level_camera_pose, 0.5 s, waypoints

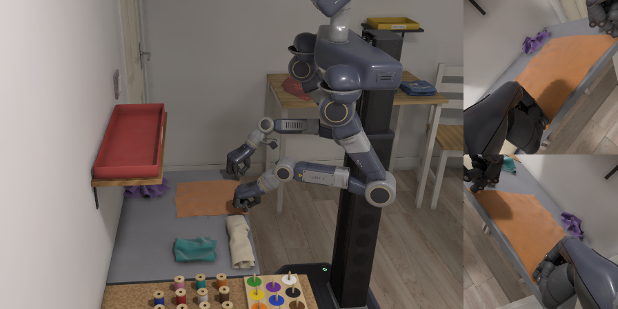R 23 931 1664, -12 99 -7, -85 -14 -50, 0, tips 21 44 80, 19 40 121, 6 44 74, -10 40 66, -22 39 59. L 45 931 1439, -13 99 3, 96 14 -25, 0, tips 21 -44 80, 19 -39 120, 6 -43 75, -10 -40 66, -23 -39 59. Base. Camera 942, 0 44 90, 100 0 0
R506733666488599493415486450000t500500500i500500500m500500500r500500500l500500500 L511733610487599503596514475000t500500500i500500500m500500500r500500500l500500500 B500500500

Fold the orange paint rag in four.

R499727665490599495410489458000i498507503 L504727609489599503598512481000t500501500i498490505r500501500
